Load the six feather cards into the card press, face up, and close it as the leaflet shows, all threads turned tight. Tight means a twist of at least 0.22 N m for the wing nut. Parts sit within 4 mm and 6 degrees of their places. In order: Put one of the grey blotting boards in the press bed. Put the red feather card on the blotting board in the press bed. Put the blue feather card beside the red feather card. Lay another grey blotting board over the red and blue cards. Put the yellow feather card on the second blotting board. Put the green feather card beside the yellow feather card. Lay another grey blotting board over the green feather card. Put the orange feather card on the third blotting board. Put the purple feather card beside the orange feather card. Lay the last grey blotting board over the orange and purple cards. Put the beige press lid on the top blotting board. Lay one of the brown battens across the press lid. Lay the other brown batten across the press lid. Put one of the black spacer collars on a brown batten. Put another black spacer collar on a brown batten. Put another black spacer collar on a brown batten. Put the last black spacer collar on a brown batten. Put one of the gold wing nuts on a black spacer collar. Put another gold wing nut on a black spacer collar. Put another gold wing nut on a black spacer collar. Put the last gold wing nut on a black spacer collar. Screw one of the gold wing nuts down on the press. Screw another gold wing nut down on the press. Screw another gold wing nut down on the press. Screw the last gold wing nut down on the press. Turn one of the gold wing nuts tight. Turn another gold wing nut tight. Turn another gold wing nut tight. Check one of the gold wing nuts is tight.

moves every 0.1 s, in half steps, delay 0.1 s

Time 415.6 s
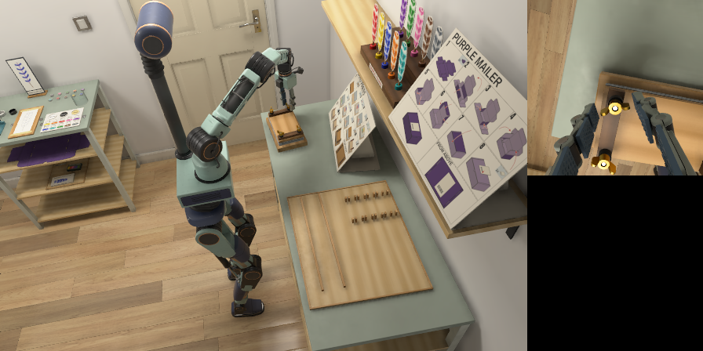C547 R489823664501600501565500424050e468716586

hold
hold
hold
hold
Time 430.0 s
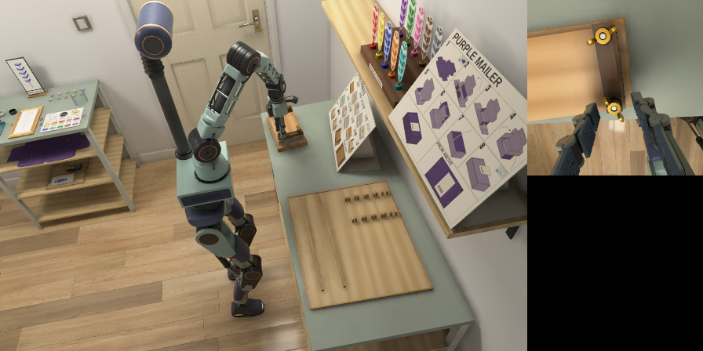C547 R479822613501600500540500408045e459688557

hold
hold
hold
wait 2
R500500500500526500500
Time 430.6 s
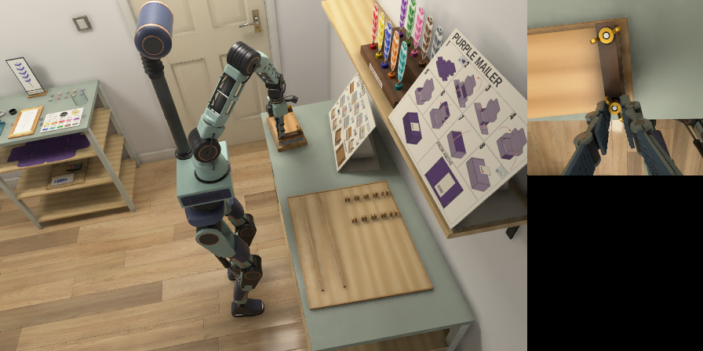C547 R479822614501600500540500408017e459688557

R500500500500550500500
R500500500500538500500
hold
hold
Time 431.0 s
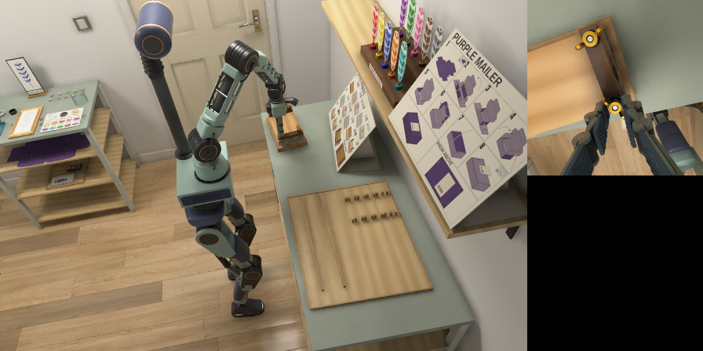C547 R479822614500600500518500402020e457688558

R502500498500504500500
R502500498500508500496
hold
hold
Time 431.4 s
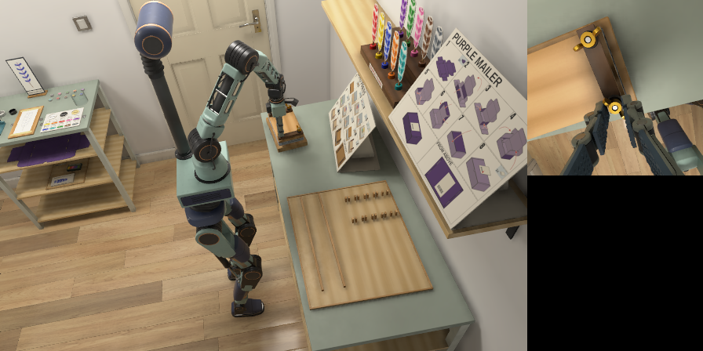C547 R479822614500600500516500401021e457688558

hold
hold
R502500498500504500529
hold
hold
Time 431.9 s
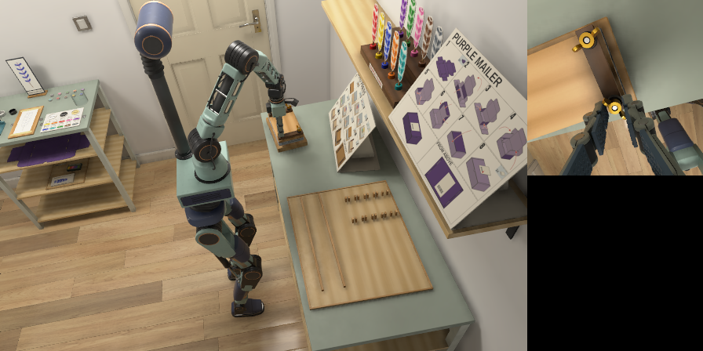C547 R479822614500600500515500401027e457688558

hold
R498500502
hold
hold
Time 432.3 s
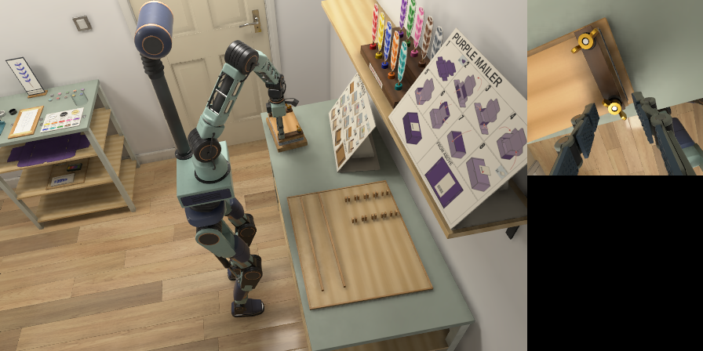C547 R479822614500600500514500401050e457688558

hold
R508478501500522500500
R520460505500548500500
R535468509500574500500
R548490515500592500497
